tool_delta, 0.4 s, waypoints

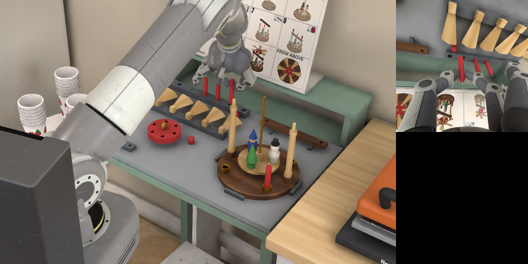R 108 963 1545, 10 91 41, -91 -9 41, 9, tips 0 -18 176, 30 96 175, 0 14 178, -30 98 175. Camera 1095, 1 59 81, 100 -2 0

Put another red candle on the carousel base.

R515492481515497532491t500508497i500499500m500489496r500500500
